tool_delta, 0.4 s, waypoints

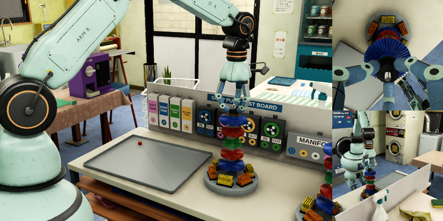R 203 341 1006, -1 100 0, -44 0 -90, 26, tips 0 -21 146, 20 7 145, -17 12 146. Base. Camera 1359, -1 33 95, 100 2 0

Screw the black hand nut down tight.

R500501500500500531485t501515493i475500489m513480489 B500500500
